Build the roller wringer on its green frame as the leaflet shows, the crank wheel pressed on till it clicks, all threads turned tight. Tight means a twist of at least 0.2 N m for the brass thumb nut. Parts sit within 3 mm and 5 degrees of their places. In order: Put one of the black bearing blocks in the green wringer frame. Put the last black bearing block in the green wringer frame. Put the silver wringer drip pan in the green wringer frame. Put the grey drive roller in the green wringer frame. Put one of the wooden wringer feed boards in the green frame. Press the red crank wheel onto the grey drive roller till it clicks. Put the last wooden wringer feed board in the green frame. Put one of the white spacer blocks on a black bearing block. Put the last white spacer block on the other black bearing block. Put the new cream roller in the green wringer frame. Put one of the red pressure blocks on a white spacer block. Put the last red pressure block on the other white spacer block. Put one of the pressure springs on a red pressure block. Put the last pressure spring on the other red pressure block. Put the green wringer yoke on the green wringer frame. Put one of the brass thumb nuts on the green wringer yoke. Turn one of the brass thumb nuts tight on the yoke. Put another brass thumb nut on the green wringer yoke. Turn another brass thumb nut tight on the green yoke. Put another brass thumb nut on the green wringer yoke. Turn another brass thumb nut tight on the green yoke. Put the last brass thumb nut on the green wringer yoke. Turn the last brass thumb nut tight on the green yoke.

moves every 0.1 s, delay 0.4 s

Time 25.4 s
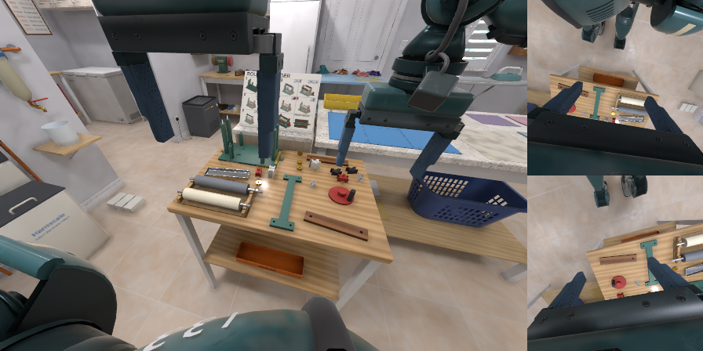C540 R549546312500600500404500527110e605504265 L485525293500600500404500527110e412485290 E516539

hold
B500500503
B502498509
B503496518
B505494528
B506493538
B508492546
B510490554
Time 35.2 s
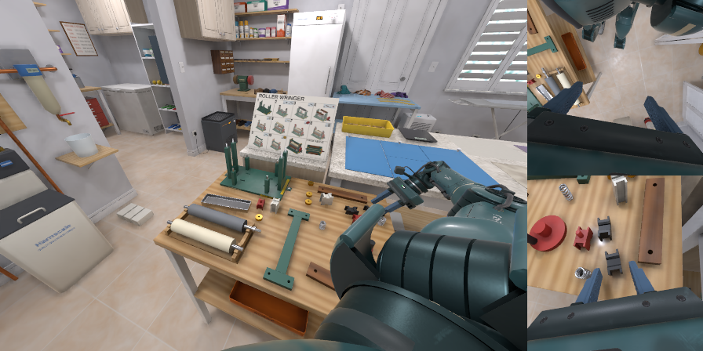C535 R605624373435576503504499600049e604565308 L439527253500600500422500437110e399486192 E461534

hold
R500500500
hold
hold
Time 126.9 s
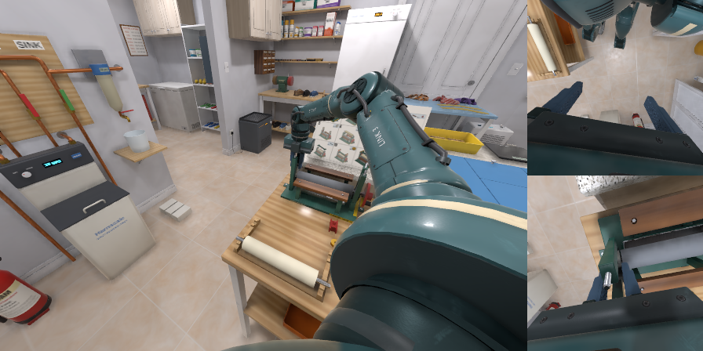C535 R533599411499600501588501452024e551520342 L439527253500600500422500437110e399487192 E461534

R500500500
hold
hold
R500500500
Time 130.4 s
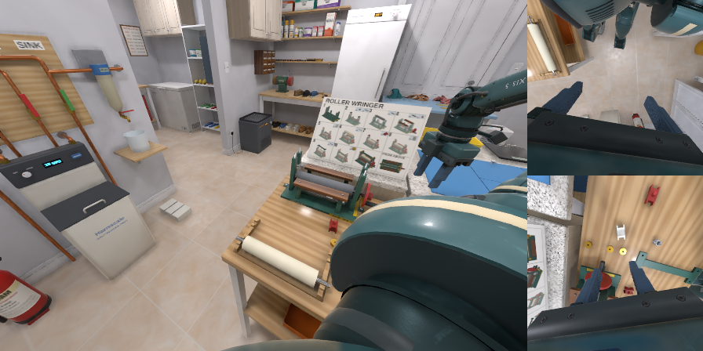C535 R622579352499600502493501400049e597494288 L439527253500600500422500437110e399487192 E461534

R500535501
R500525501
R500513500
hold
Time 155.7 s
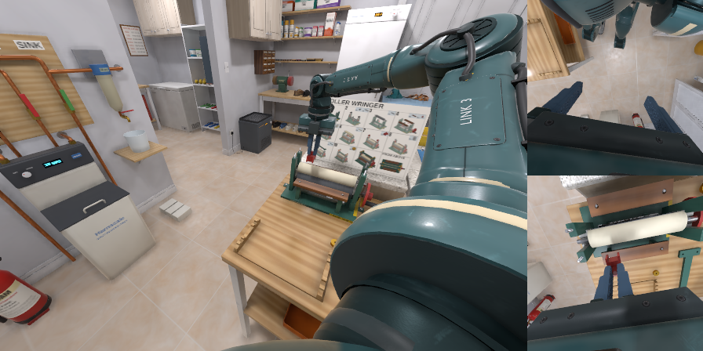C535 R540571397500600499589500454009e566504330 L439527253500600500422500437110e399487192 E461534

R498523506
R501520501
R501512500500500500500
R500507500
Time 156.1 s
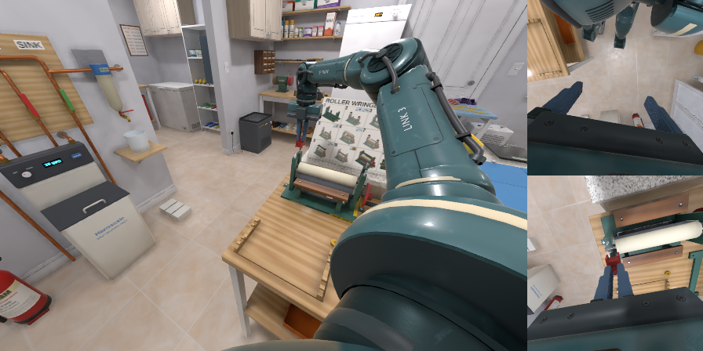C535 R534568410499600500587501451009e552511338 L439527253500600500422500437110e399487192 E461534

hold
R500501500
hold
hold
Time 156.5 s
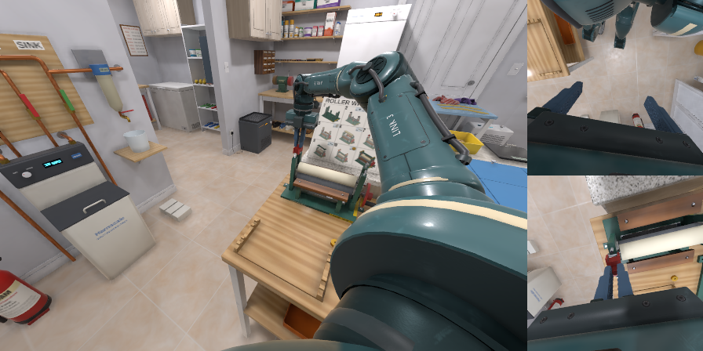C535 R533575411499600500587501451009e552513339 L439527253500600500422500437110e399487192 E461534

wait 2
R500501500
R500504500
R500506499500499500500
R500506500
R501505500
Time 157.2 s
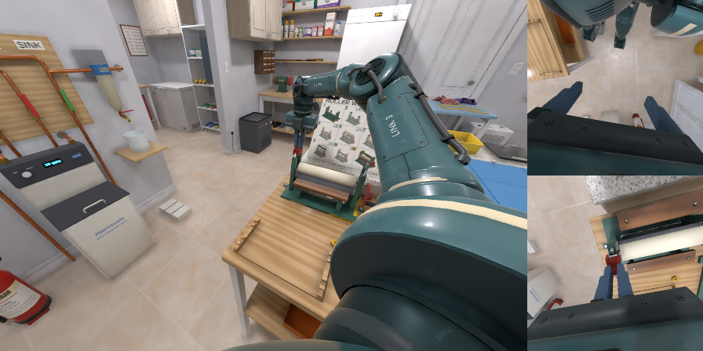C535 R533576411499600500587501451009e552513339 L439527253500600500422500437110e399487192 E461534

hold
hold
R500500500
hold
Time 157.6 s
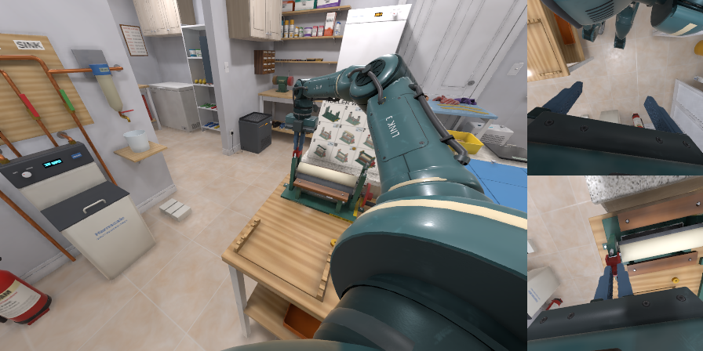C535 R533578411499600500588501452009e553514339 L439527253500600500422500437110e399487192 E461534

R500501500
R500509500
R500518500
R500523500
R500523500
R500519500
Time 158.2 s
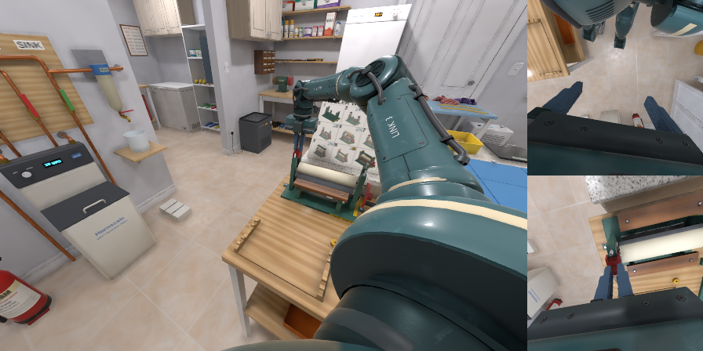C535 R533580411499600500588501452009e553514339 L439527253500600500422500437110e399487192 E461534

R500513500501500500500
R499506499
hold
R500500500
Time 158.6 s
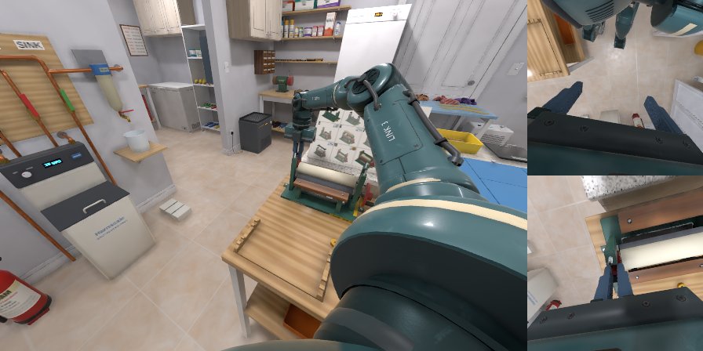C535 R534589411499600500588501452009e553517340 L439527253500600500422500437110e399487192 E461534

hold
R500500500500500500510
R500500500500500500508
hold
hold
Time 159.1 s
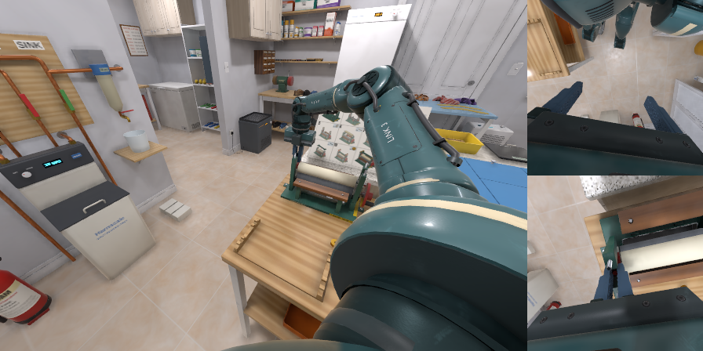C535 R533591411499600501588501452009e553518340 L439527253500600500422500437110e399487192 E461534

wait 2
R500487500
R501472499
R506459495500498500500
R514457489500495500517
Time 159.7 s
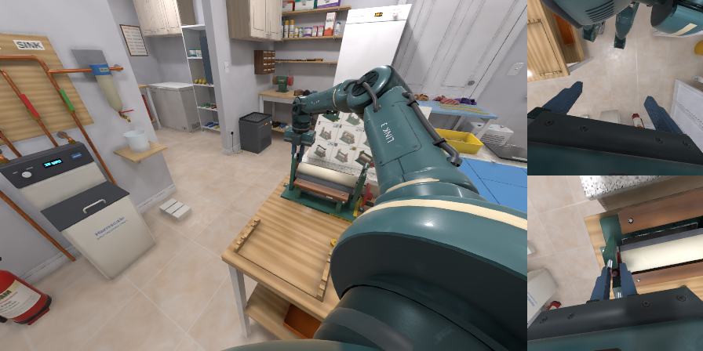C535 R533591411499600501588501452017e553518340 L439527253500600500422500437110e399487192 E461534

R527470480500490500500
R538486471500485499500
R543498466499483499500
R543502465499483500500
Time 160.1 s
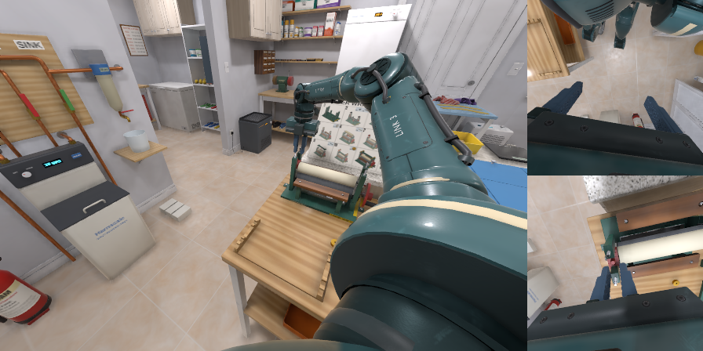C535 R536576409499600501589501455021e557510337 L439527253500600500422500437110e399487192 E461534

R542503466499483500500
R541503467500483500500
R541503467500483499500
R541503467499483499500
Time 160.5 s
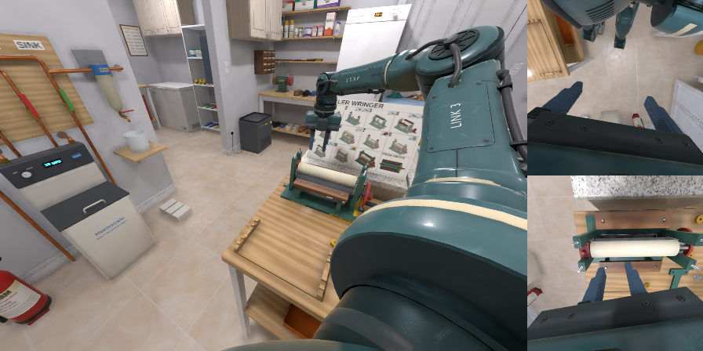C535 R553573395499600501597501476034e578506325 L439527253500600500422500437110e399487192 E461534

R542503466499483499500
R544502465499483499500
R545502464499483499500
R545502464499483499500
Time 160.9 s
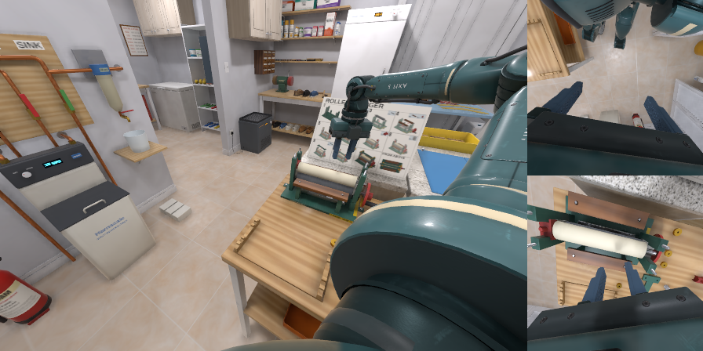C535 R570575381499600501600501501034e595509311 L439527253500600500422500437110e399487192 E461534

R545502465499483499500
R544502465499483499500
R544502465499483499500
R545502465500483500500
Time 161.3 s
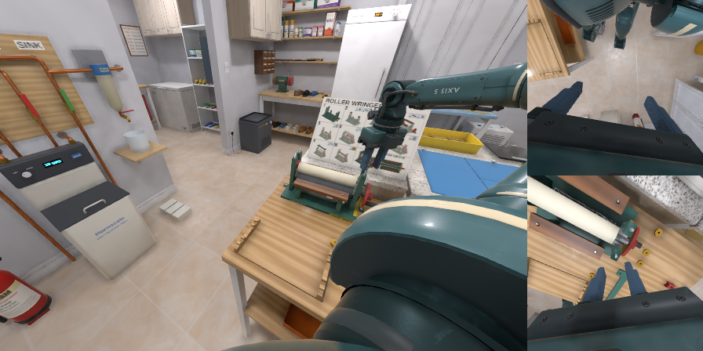C535 R588576367499600501597501526034e604506294 L439527253500600500422500437110e399487192 E461534

R544502466500483500500
R544502465499483499500
R543502465499483499500
R543502465499483499500
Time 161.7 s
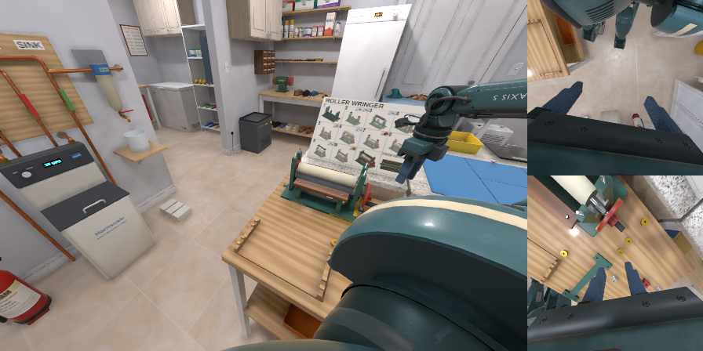C535 R607577352499600501587500549034e608505278 L439527253500600500422500437110e399487192 E461534

R544502465499483499500
R544503465499483500500
R541509467499483500500
R538517470500485499500e506519483
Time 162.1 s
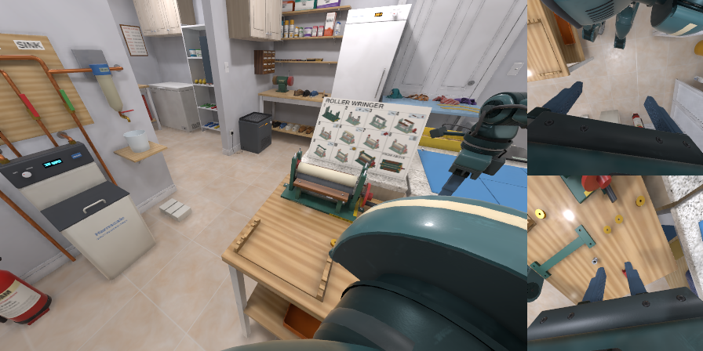C535 R625578337499600501572500569034e610508265 L439527253500600500422500437110e399487192 E461534

R527529479500489499500
R515539488500494500500
R506543495499497500500
R502542499
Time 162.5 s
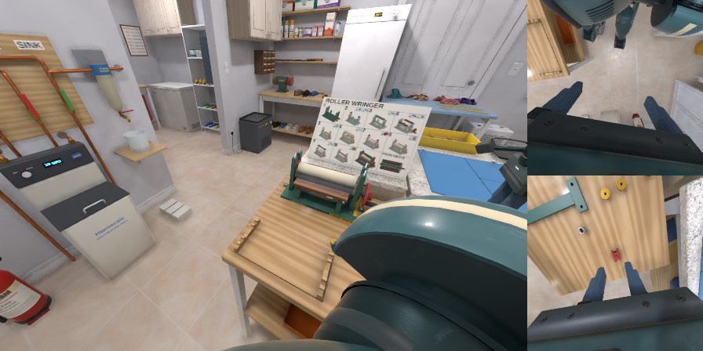C535 R642583323499600501554500584034e612514256 L439527253500600500422500437110e399487192 E461534

R500536500
R499527501
R500515500
hold
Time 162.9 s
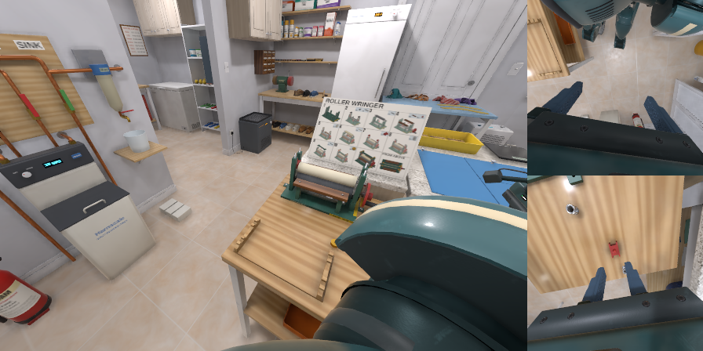C535 R646600320499600500549500587034e614522256 L439527253500600500422500437110e399487192 E461534

hold
hold
hold
R499510500
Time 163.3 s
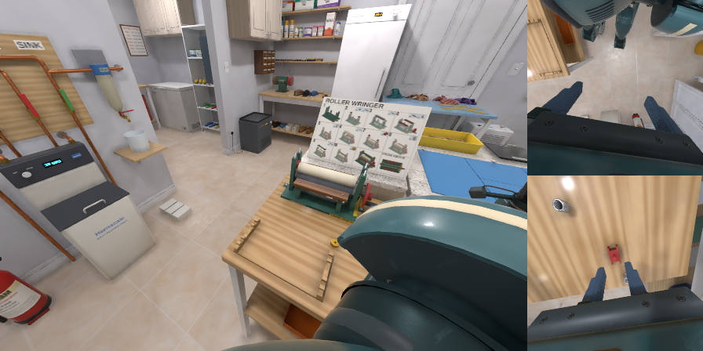C535 R646608320499600500549500587034e615525258 L439527253500600500422500437110e399487192 E461534

R499521500501499500500e503513500
R499528500
R499528500
R499524500
R500518500
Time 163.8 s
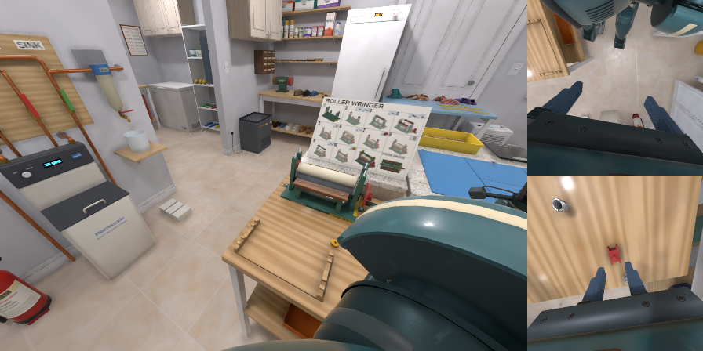C535 R646610320499600500549500587034e616527258 L439527253500600500422500437110e399487192 E461534

R500510500
hold
hold
R500500500500500500466
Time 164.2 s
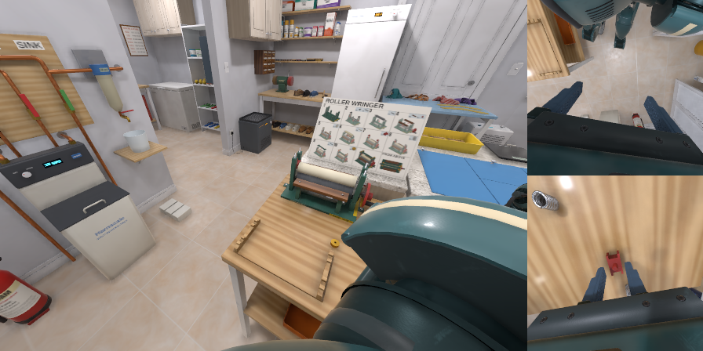C535 R646621320499600501548500588034e617532260 L439527253500600500422500437110e399487192 E461534

hold
hold
hold
hold
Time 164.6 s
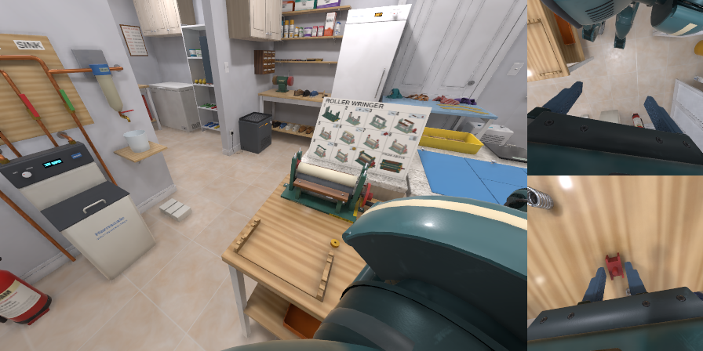C535 R646623320499600501548499588034e617532260 L439527253500600500422500437110e399487192 E461534

hold
hold
hold
R499487501
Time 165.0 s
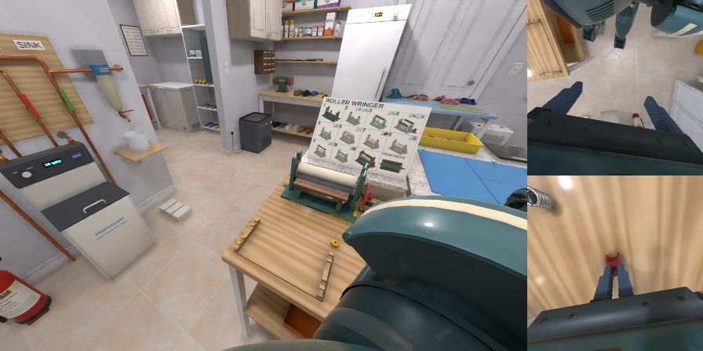C535 R646623320499600501548499588009e617532260 L439527253500600500422500437110e399487192 E461534

R496474503500502500500
R487467512500510500500
R478468523500518500500e497482508
R471470531500523501500e497483515
R469471533500524501500e497484519
R467471533500525500500e496484521
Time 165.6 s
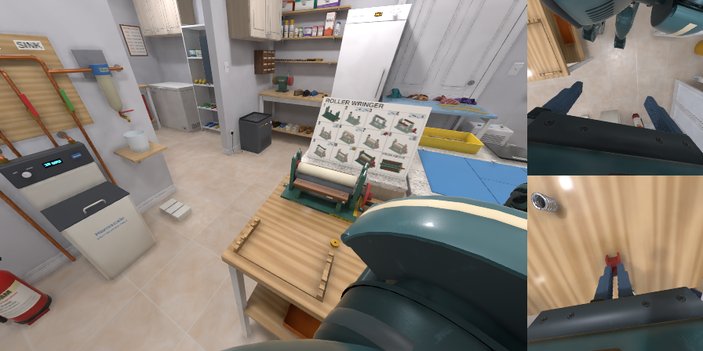C535 R644616321499600501550499586009e616527259 L439527253500600500422500437110e399487192 E461534

R468472533500525500500
R468473533500525500500
R468472533501525500500
R467472533501526500500
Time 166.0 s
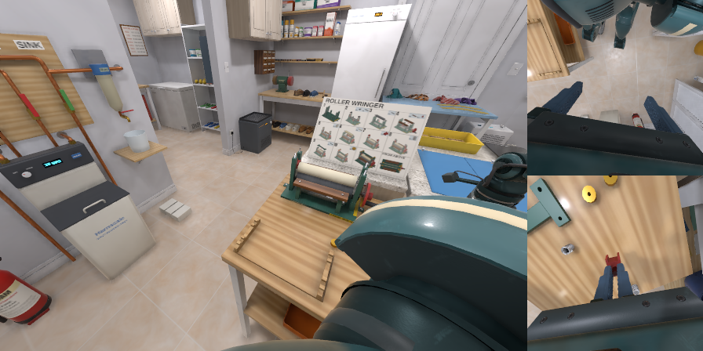C535 R632602334499600501576500565009e615520267 L439527253500600500422500437110e399487192 E461534

R468472533500526501500
R469472533500525501500
R468472533500525500500e493497528
R468472533501525500500
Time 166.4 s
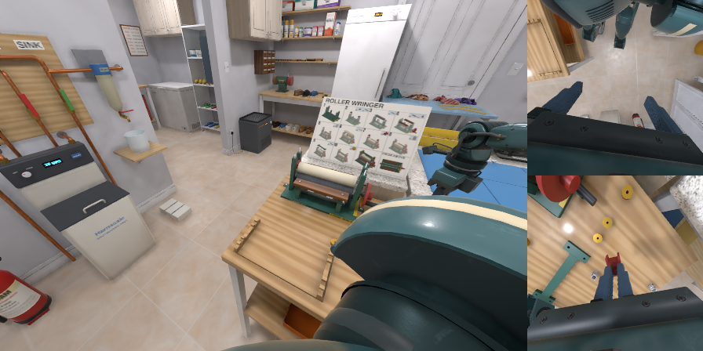C535 R619590348500600501594500533009e612514277 L439527253500600500422500437110e399487192 E461534

R468472533501525500500
R468472533500526500500
R469475532500525501500
R473489528500521501500
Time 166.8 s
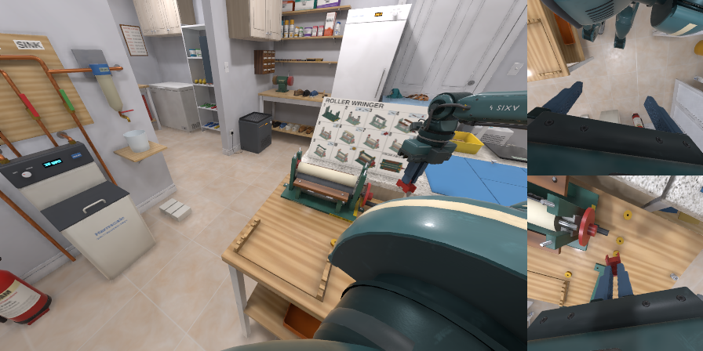C535 R605578362500600500600500497009e609512289 L439527253500600500422500437110e399487192 E461534

R479504522501517500500
R488518513501510500500
R496523505
R500519500
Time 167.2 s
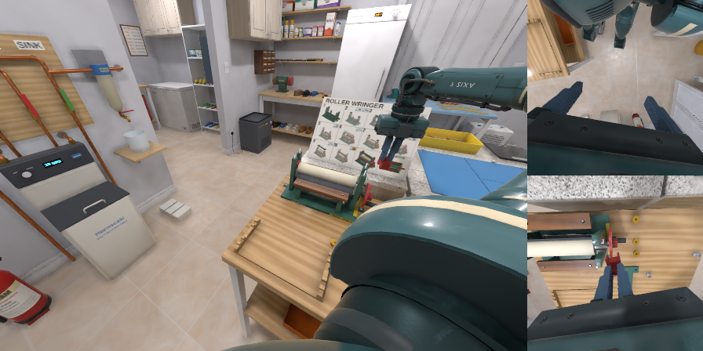C535 R592567375499600499592500462009e603512303 L439527253500600500422500437110e399487192 E461534

R500512499
R500506500
R500503500
hold
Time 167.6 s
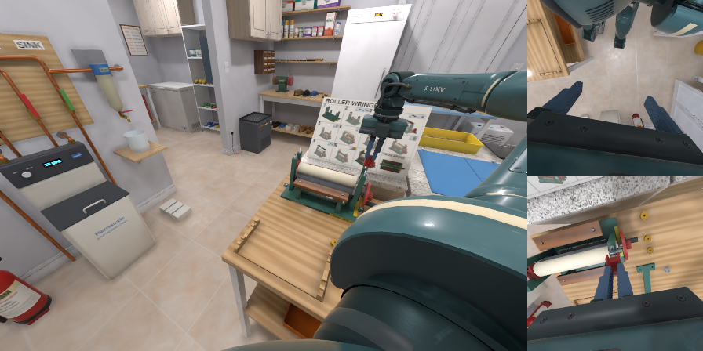C535 R588574380500600500587500451009e602515307 L439527253500600500422500437110e399487192 E461534

R500501500
hold
hold
hold
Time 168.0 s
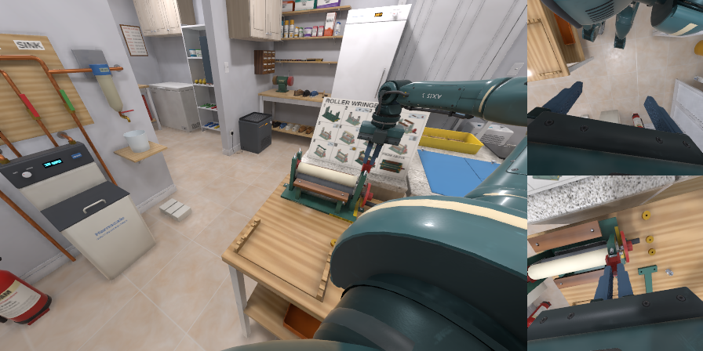C535 R588577380499600500587500451009e602516307 L439527253500600500422500437110e399487192 E461534

R500501500
R500503500
R500505500499499500500
R500506500
R500506500
R500505500
hold
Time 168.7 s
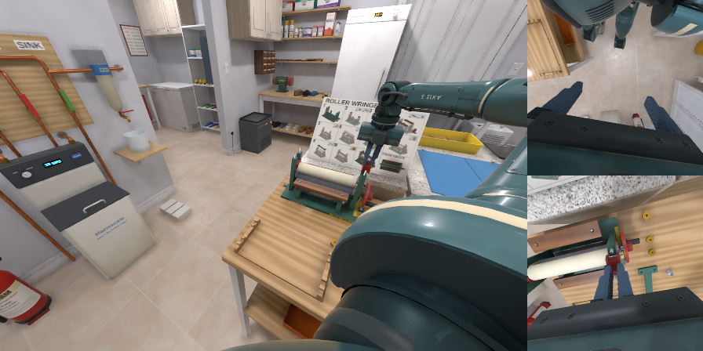C535 R588578380500600500587500451009e602516307 L439527253500600500422500437110e399487192 E461534

hold
hold
R500509499
R500519499
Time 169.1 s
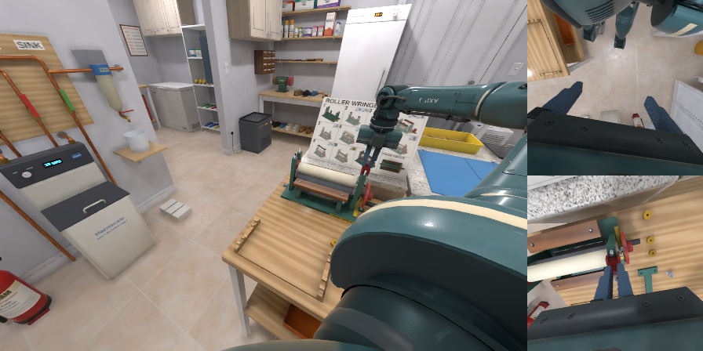C535 R588580380500600499587500452009e602517307 L439527253500600500422500437110e399487192 E461534

R499524500
R499523500
R500518500
R500512500
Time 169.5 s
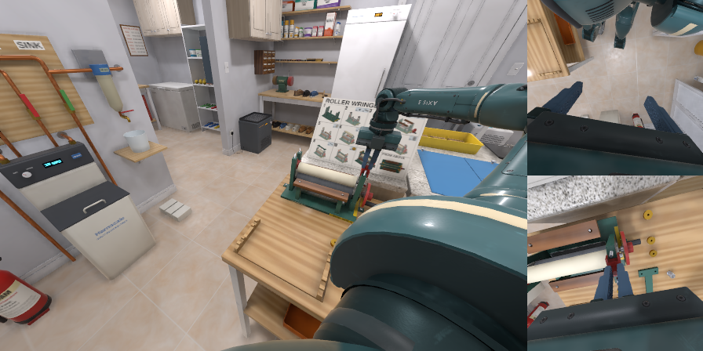C535 R588584380500600499587500452009e603518308 L439527253500600500422500437110e399487192 E461534

R500506500
hold
hold
hold
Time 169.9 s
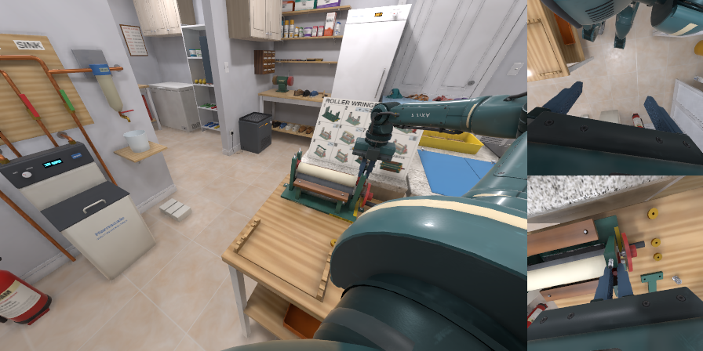C535 R588591380500600499587500452009e603520309 L439527253500600500422500437110e399487192 E461534

R500501500500500500510
R500501500500500500508
hold
hold
hold
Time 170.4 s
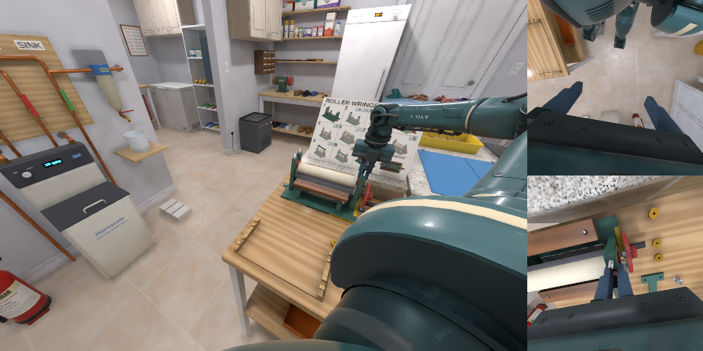C535 R588592380500600499587500451010e603520309 L439527253500600500422500437110e399487192 E461534

hold
R500486500
R501470499
R502456496
R504455490500500500527e502485485
R509474475
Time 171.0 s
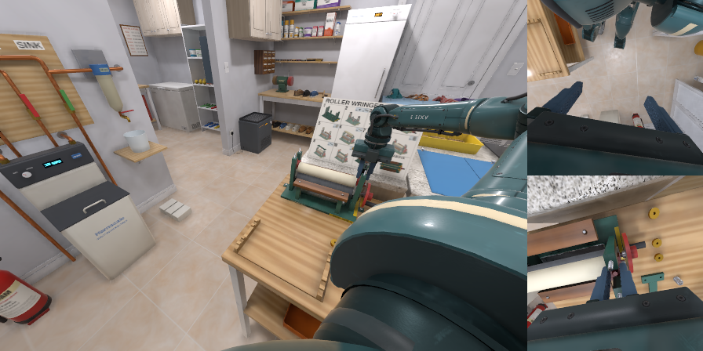C535 R588592380500600499587500452017e603519309 L439527253500600500422500437110e399487192 E461534

R515501460500500500500
R518520453
R518527452
R517529454
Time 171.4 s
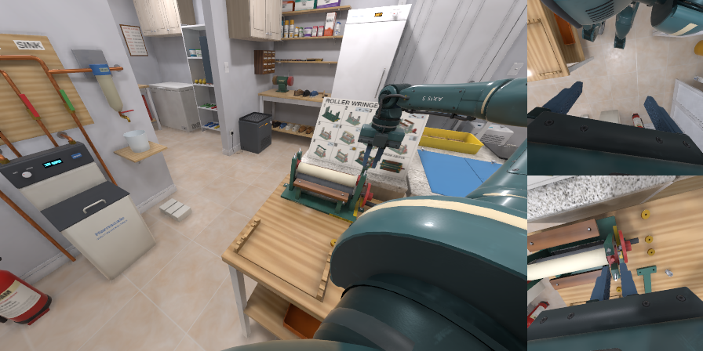C535 R589574377499600500587500452026e604513302 L439527253500600500422500437110e399487192 E461534

R517530454
R516529455500500500500
R517529455
R517529455e502500469
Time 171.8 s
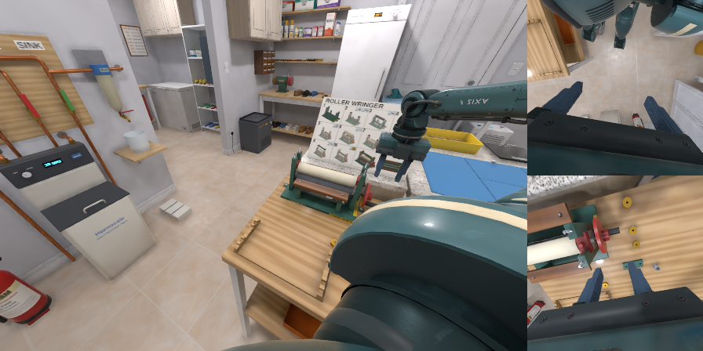C535 R596583357500600500587500451044e607507284 L439527253500600500422500437110e399487192 E461534

R517529455e502502470
R516527457
R514525461
R510522473500500500500
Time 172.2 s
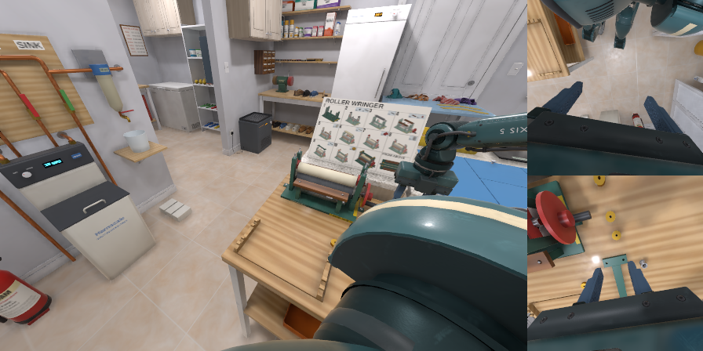C535 R603596338499600500587501451044e608505271 L439527253500600500422500437110e399487192 E461534

R506518484
R503511494
hold
R500500500
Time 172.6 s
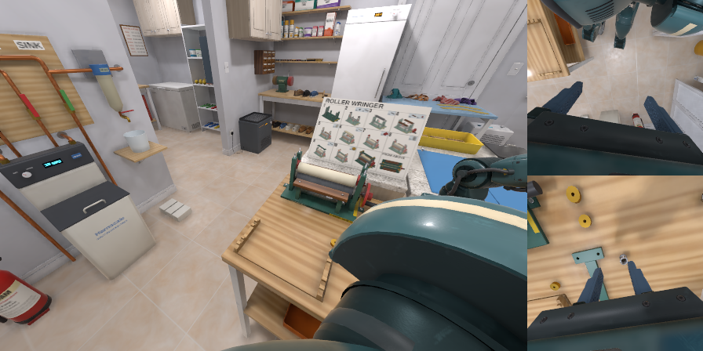C535 R609608321499600500587501451044e609506262 L439527253500600500422500437110e399487192 E461534

hold
hold
hold
R499510500
